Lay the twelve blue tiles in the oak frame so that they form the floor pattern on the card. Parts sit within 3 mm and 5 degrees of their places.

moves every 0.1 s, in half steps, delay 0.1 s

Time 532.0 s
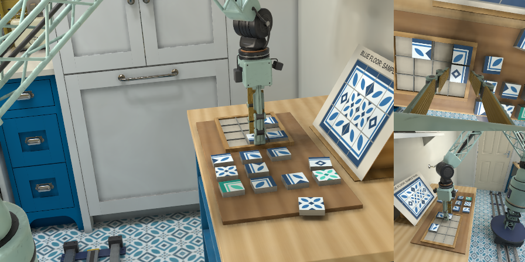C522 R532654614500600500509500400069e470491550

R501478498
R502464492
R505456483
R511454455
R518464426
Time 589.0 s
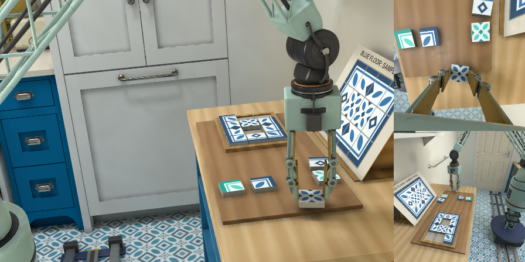C522 R553648514500600500599500487057e486469491

R484470587500494500500
R480484601500494500500
R478494606500494500500
R480500609502494501500
R478502608504494501500
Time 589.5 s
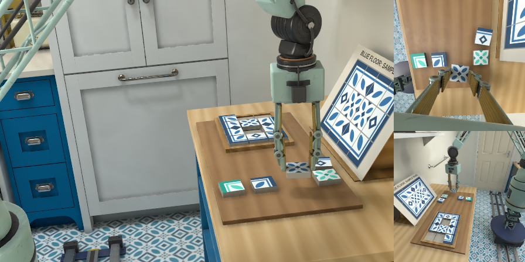C522 R548641537501600499600499491057e479467504

R480500607504494501500
R480500607504494501500
R478500608504494501500
R478500608504494499500
R480500607504494499500
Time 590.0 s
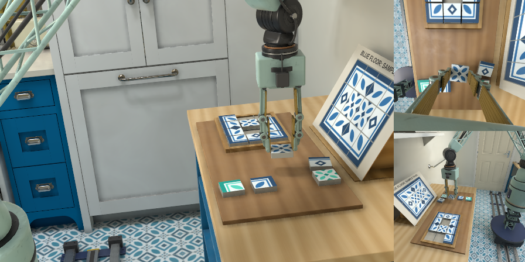C522 R543641564500600498600500496057e475473521

R480500607504494499500
R480502607504494499500
R478500606502494499500
R478500606502494501500
R480502607504494501500
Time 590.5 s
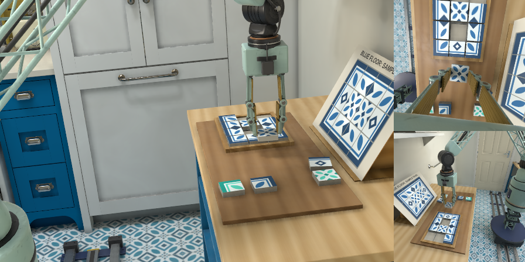C522 R537641597500600499600500503057e470480538

R480502607504494499500
R481504597504494499500
R483510583504494499500
R490516560504496499500
R495520536
